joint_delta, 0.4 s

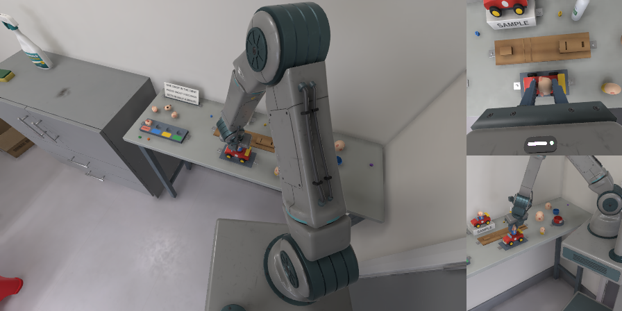R joints -23 37 8 125 86 -22 134, 500 173 96, 41 -11 -91, -26 -97 0, 30. Torso joints 590. Base. Camera -6 156 788, 54 4 -84, 8 -100 0

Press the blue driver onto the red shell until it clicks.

R495512500502458489558470 B500500500
